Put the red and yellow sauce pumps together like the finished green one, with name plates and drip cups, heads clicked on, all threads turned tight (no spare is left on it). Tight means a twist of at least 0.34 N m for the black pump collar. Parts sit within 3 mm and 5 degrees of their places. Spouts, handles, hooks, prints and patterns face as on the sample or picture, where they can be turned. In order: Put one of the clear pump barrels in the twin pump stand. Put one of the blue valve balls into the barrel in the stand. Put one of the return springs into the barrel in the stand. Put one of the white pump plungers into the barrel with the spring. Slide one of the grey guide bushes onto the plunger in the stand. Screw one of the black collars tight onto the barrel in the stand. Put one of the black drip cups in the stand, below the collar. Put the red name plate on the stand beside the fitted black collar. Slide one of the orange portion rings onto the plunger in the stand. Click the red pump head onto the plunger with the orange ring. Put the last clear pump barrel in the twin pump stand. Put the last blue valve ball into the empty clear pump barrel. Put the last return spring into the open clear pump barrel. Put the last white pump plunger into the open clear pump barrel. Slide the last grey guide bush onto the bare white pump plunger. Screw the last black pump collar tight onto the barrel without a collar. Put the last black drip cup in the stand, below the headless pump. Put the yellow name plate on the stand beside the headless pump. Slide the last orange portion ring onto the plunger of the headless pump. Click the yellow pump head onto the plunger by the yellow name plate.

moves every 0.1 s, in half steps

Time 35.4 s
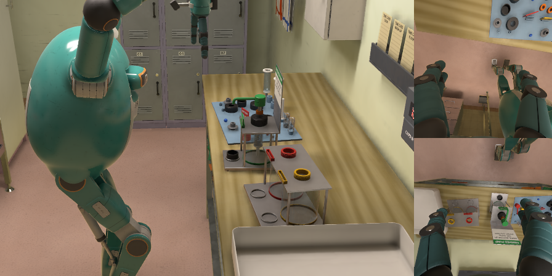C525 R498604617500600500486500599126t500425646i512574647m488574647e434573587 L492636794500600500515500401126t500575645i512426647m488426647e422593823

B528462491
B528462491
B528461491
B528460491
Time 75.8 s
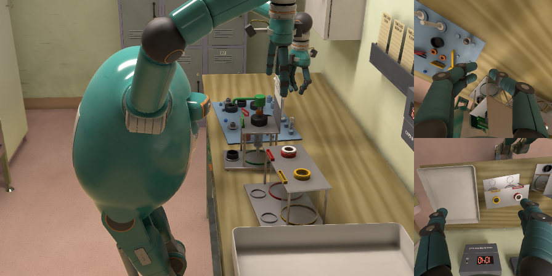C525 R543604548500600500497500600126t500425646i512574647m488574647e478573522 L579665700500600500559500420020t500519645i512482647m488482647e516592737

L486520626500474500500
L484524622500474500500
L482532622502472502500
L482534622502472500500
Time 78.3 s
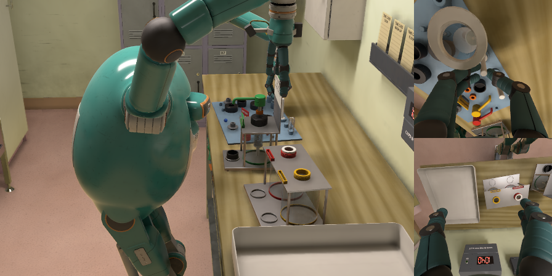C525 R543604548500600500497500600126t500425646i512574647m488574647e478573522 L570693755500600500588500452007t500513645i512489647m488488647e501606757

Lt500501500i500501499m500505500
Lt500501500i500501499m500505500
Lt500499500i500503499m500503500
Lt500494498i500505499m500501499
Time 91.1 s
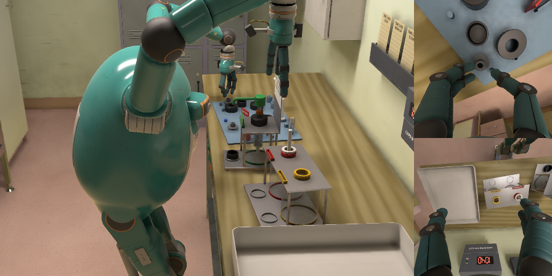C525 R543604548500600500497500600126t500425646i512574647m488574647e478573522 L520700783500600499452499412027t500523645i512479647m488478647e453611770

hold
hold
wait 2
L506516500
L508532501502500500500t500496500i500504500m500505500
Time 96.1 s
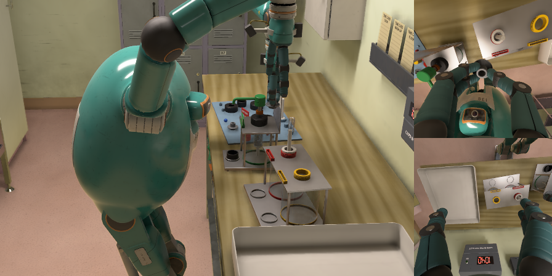C525 R543604548500600500497500600126t500425646i512574647m488574647e478573522 L551643612499600500483500402010t500515645i512487646m488487647e527582683

L559536433500496498500
L545530456
L528522476498498498500
L515514491
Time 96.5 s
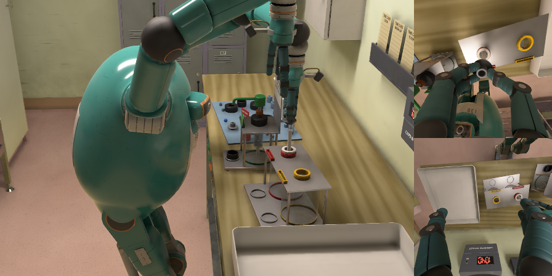C525 R543604548500600500497500600126t500425646i512574647m488574647e478573522 L560649602500600500485500401010t500515645i512487646m488487647e529590669

L508506497
L504502500
hold
hold
hold
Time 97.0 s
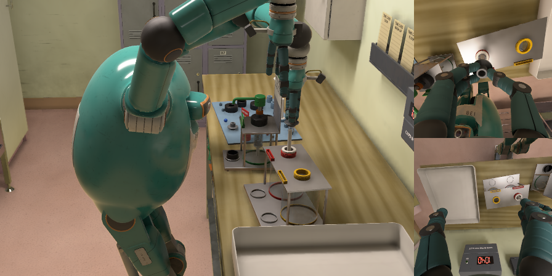C525 R543604548500600500497500600126t500425646i512574647m488574647e478573522 L561650601500600500485500401010t500515645i512487646m488487647e529591669

hold
L496512498
L494522499
L498522498
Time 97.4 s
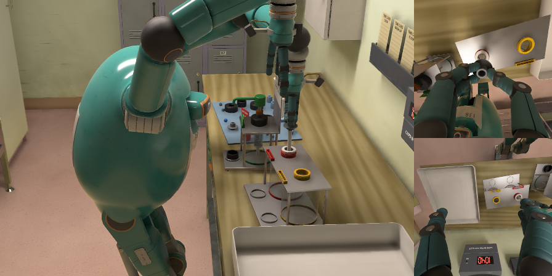C525 R543604548500600500497500600126t500425646i512574647m488574647e478573522 L560653601500600500485500401010t500515645i512487646m488487647e530592669

L500516500
L500510500
L500504500
hold
hold
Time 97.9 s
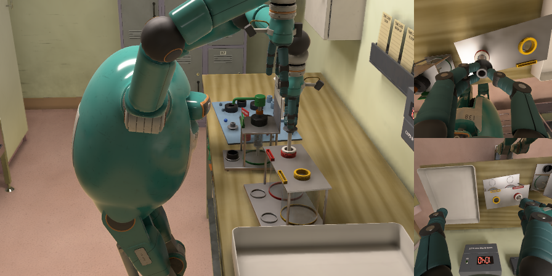C525 R543604548500600500497500600126t500425646i512574647m488574647e478573522 L560655601500600500485500401010t500515645i512487646m488487647e530593669

L500518500
L500538500
L500550500
L498552500
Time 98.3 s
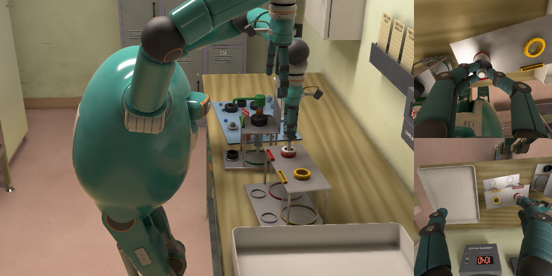C525 R543604548500600500497500600126t500425646i512574647m488574647e478573522 L560663601500600500485500401010t500515645i512487646m488487647e532596669

L498544502
L500532502
L500522500
L500518500
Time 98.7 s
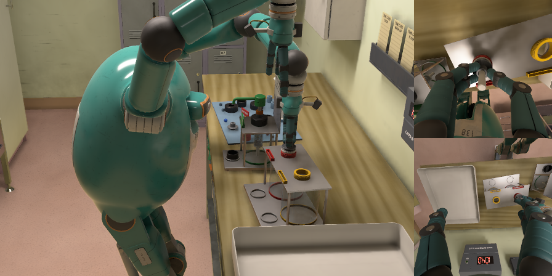C525 R543604548500600500497500600126t500425646i512574647m488574647e478573522 L560670601500600500485500401010t500515645i512487646m488487647e533599670

L500512500
hold
hold
hold
Lt500497499i500502500m500502500
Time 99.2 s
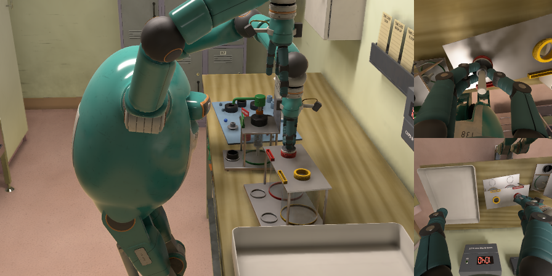C525 R543604548500600500497500600126t500425646i512574647m488574647e478573522 L560671601500600500485500401010t500515645i512487646m488487646e534600670

Lt500501500i500501500m500501500
Lt500502500i500498500m500498500
Lt500503500i500497500m500497500
Lt500503500i500496500m500496500
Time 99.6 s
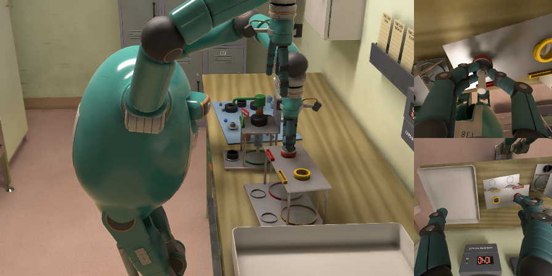C525 R543604548500600500497500600126t500425646i512574647m488574647e478573522 L560671601500600500485500401014t500517645i512485646m488486647e534600670

Lt500505500i500494500m500493500
Lt500504500
Lm500496500
hold
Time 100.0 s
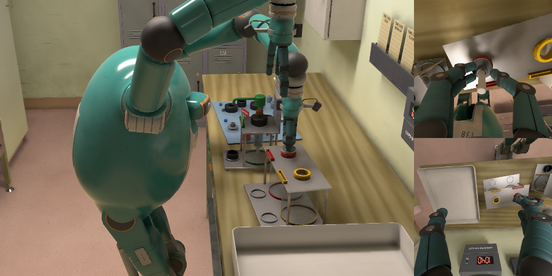C525 R543604548500600500497500600126t500425646i512574647m488574647e478573522 L560671601500600500485500401025t500522645i512480646m488479647e534600670

hold
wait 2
L500480500
L500458500
L500436500
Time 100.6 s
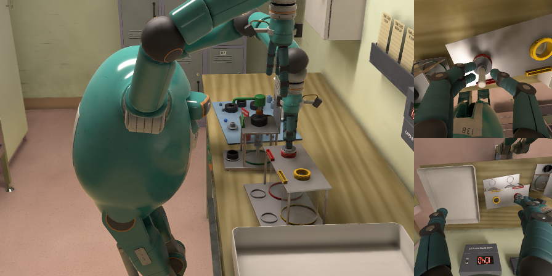C525 R543604548500600500497500600126t500425646i512574647m488574647e478573522 L560666601500600500485500401025t500522645i512480646m488479647e533598670

L498426502500498500500e484462497
L489432513500492500500
L476446530500484500500t500504500i500496500m500496500
L461456557500474502500t500513500i500487500m500487500
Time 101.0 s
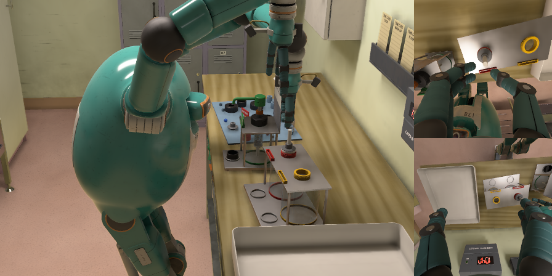C525 R543604548500600500497500600126t500425646i512574647m488574647e478573522 L558652604500600500491500400026t500522645i512479646m488479647e530589673

L444462581500468502500t500519500i500481500m500481500
L436468598502464500500t500515500
L435472606502462500500e463446607
L441478611500460502500e459458610
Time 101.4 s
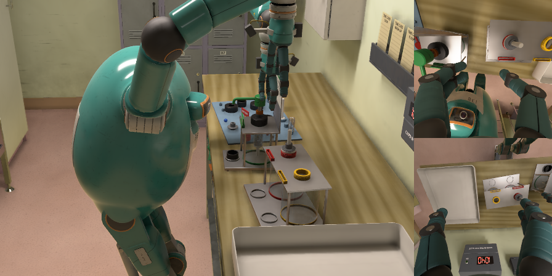C525 R543604548500600500497500600126t500425646i512574647m488574647e478573522 L545645624501600500517500401061t500540646i512462646m488462647e524577695

L447484615500460502500e455468612
L456490620500462502500e449480613
Re502502500 L462496624502462502500e443490613
L470504625502460502500e439502609
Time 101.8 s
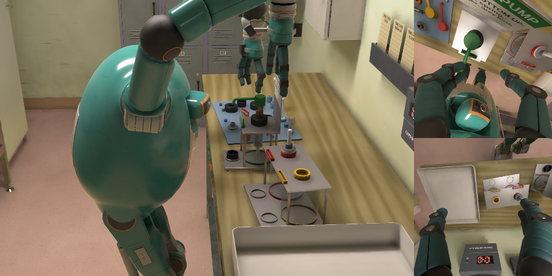C525 R543604548500600500497500600126t500425646i512574647m488574647e477572522 L534642650501600500545499411063t500540646i512460646m488460647e512572720

L474510625502460502500
L478506624500462500500
L478516626500462502500
L478520624502460502500e420546597
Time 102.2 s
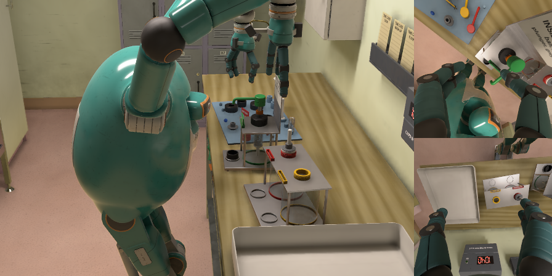C525 R543604548500600500497500600126t500425646i512574647m488574647e478573522 L529645677500600499569499428063t500540646i512460646m488460647e497579744

L478522622502460502500e413550585
L476526622502462500500
L476528622502462500500
L478532622502462500500
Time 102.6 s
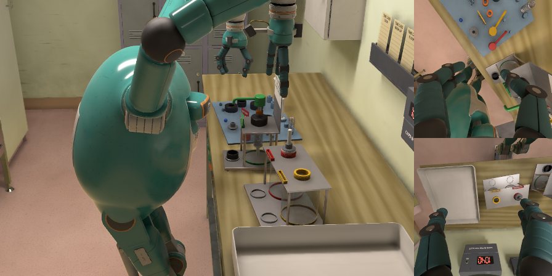C525 R543604548500600500497500600126t500425646i512574647m488574647e478573522 L523650703500600499587500451063t500540646i512460646m488460647e477593762

L480534622502460500500
L484538620502460502500
L488542619502462502500
L498548619502462500500e433556510
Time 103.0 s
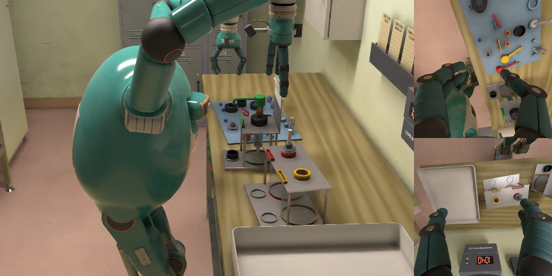C525 R543604548500600500497500600126t500425646i512574647m488574647e478573522 L519659729499600499598501478063t500540646i512460646m488460647e457609770

L508554618502462500500e448544504
L523560610502462500500e474524502
L537566603502460500500
L554570590502460498500
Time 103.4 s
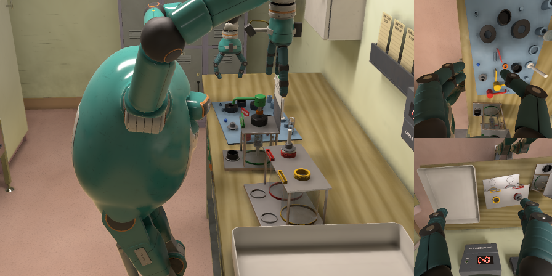C525 R543604548500600500497500600126t500425646i512574647m488574647e477573522 L523672753499600499600501508063t500540646i512460646m488460647e451615770

L569576579502462500500
L582576565502462500500
L589576553502462498500e606466491
L584570539502466498500e603482485
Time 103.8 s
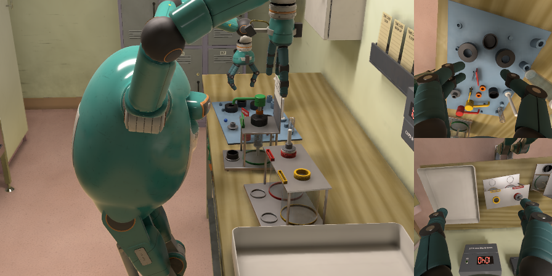C525 R543604548500600500497500600126t500425646i512574647m488574647e478573522 L536686767498600499594502533063t500540646i512460646m488460647e468607769

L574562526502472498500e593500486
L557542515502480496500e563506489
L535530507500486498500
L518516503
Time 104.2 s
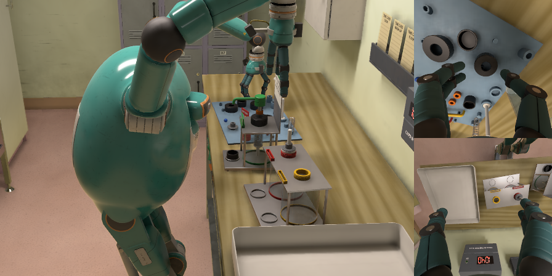C525 R543604548500600500497500600126t500425646i512574647m488574647e478573522 L550699772499600500586501551063t500540646i512460646m488460647e483608766

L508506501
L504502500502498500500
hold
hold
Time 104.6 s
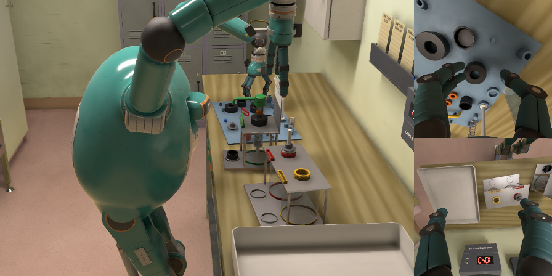C525 R543604548500600500497500600126t500425646i512574647m488574647e478573522 L551699772499600500585500552063t500540646i512460646m488460647e484608766

hold
hold
L501512492498502498500
L501526486
L499538488
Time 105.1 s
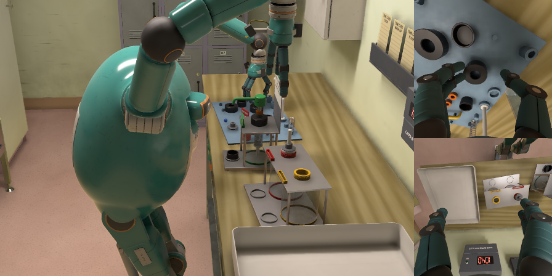C525 R543604548500600500497500600126t500425646i512574647m488574647e478573522 L551702771500600500586500552063t500540646i512460646m488460647e485609766

L500544496t500496500i500504500m500504500
L500538500t500495500i500505500m500505500
L500534500t500495500
L502532502t500495500i500505500m500505502
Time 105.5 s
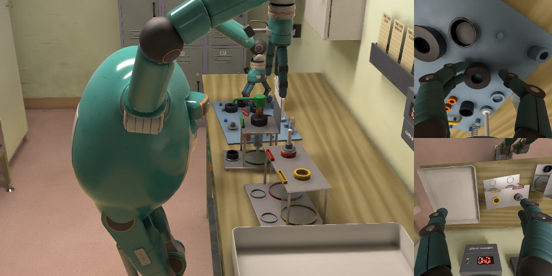C525 R542605547500600500497500600126t500425646i512574647m488574647e478573522 L550706770499600498586502551056t500536646i512464646m488462643e487610766

L504530504t500495500i500505500m500505503
Lt500495500i500505500
Lt500495500i500505500
Lt500495500i500505500
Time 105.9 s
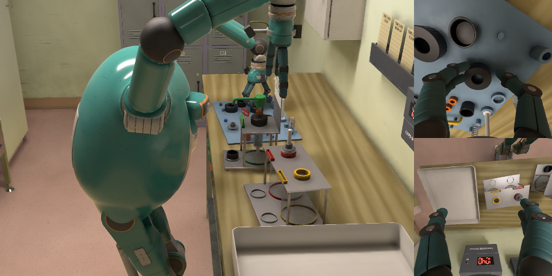C525 R542605547500600500497500600126t500425646i512574647m488574647e478573522 L550707770498600497586503551048t500531646i512469646m488462642e488611766

Lt500495500i500505500
Lt500495500i500505500
Lt500495500i500505500m500500504
Lt500495500i500505500
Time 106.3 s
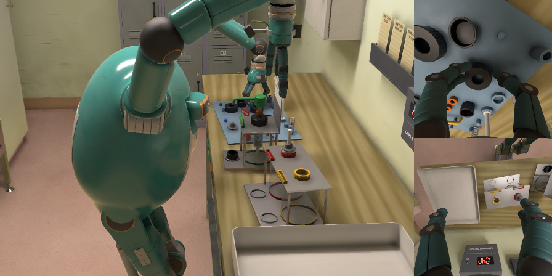C525 R542605547500600500497500600126t500425646i512574647m488574647e478573522 L550707770498600497586503551040t500525646i512473647m488462642e488611766

Lt500495500i500506500
Lt500495500
Lt500495500i500506500m500500504
L502500502t500500499i500506500m500501501
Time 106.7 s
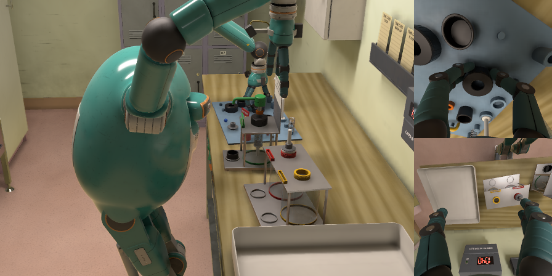C525 R543604548500600500497500600126t500425646i512574647m488574647e478573522 L551710770499600499586502551035t500520646i512478647m488459646e489612765

L498482500t500501500i500506500m500500501
L498468498t500510499i500492499m500514500
L501458494t500520499i500481499m500506500
L501458488t500519500i500479500m500501500
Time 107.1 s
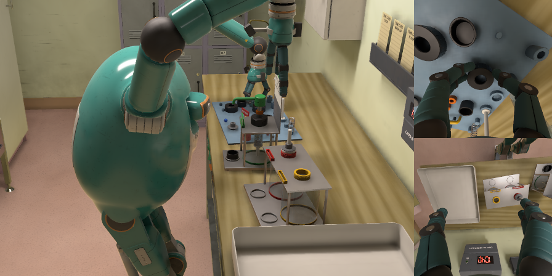C525 R543604548500600500497500600126t500425646i512574647m488574647e478573522 L551704770500600500586500552041t500529645i512474647m488466647e485610766

L500470478i500486500m500494500
L498486474500500500500t500505500
L499496482t500501500
L501500490
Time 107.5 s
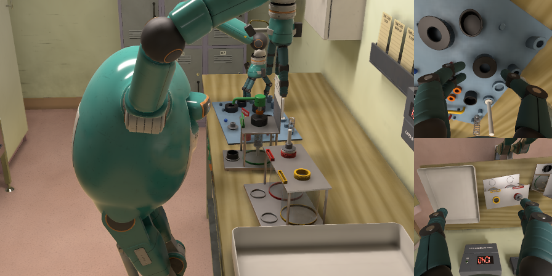C525 R543604548500600500497500600126t500425646i512574647m488574647e478573522 L551700765501600500586500552063t500541645i512461647m488461647e483608766

hold
hold
hold
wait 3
L502508500500478500500
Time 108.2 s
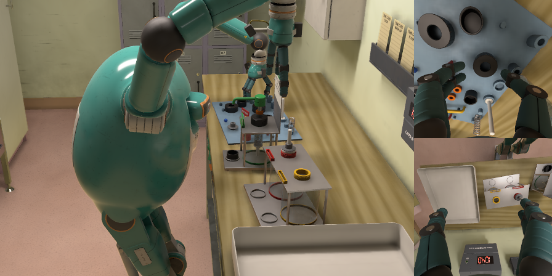C525 R543604548500600500497500600126t500425646i512574647m488574647e478573522 L551700765501600500585500553063t500541645i512461647m488460647e484608766

L504514502500456500500
L506516501500442502500e516498495
L506518501498442502500e518500495
L504526502500458500500e518502495
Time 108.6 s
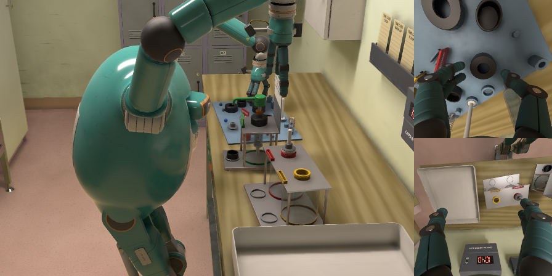C525 R543604548500600500497500600126t500425646i512574647m488574647e478573522 L552704765500600500557500582063t500541645i512461647m488460647e487608765

L500538502500478500500t500496500i500504500m500504500
L502534500500492500500t500495500i500505500m500505500
L500530500t500495500i500505500m500505500
L500514500500500500500t500495500i500505500m500505500
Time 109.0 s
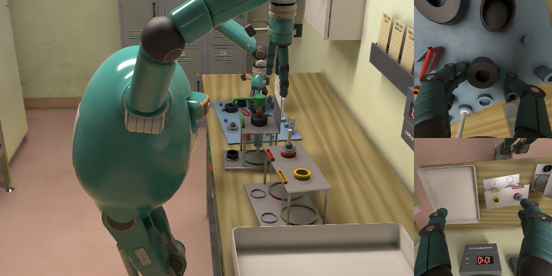C525 R543604548500600500497500600126t500425646i512574647m488574647e478573522 L552710765500600500551500586055t500537645i512465647m488465647e490610764

Lt500495500i500505500m500505500
Lt500495500i500505500m500505500
Lt500499500i500505500m500501500
Lt500495499i500503499m500504499
L500502500t500485496i500511497m500512497
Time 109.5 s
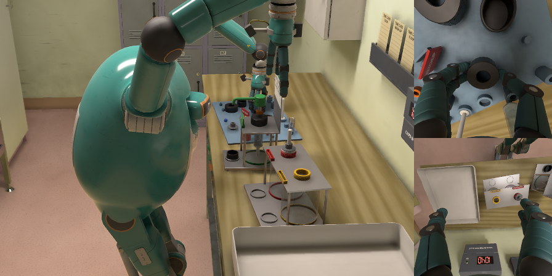C525 R543604548500600500497500600126t500425646i512574647m488574647e478573522 L552710765500600500551500586049t500534646i512469647m488467647e490610765

Lt500474492i500518495m500519495
Lt500472490i500520494m500521494
L500496500t500472491i500521495m500522495
L500480500m500522494
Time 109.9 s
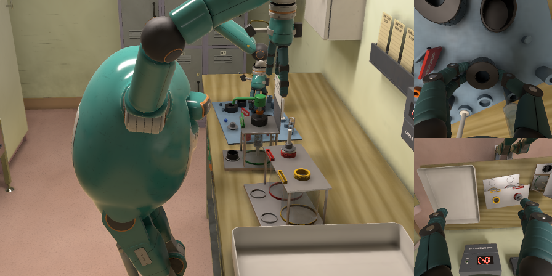C525 R543604548500600500497500600126t500425646i512574647m488574647e478573522 L552710765500600500552500586045t500531645i512469646m488468646e490610765

L500462498i500521494
L498448494500498500500
L491442489
L479436470500496500500
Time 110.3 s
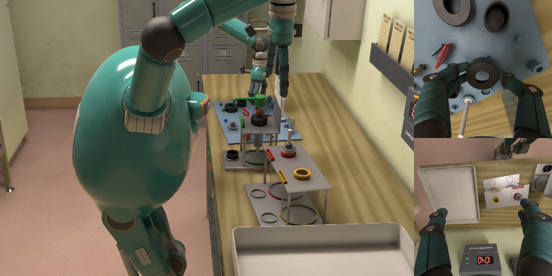C525 R543604548500600500497500600126t500425646i512574647m488574647e478573522 L552700764500600500551500586045t500531645i512469646m488468646e485608766

L470428450500492500500
L462418433500490500500
L458414423500490502500
L459416415500492502500
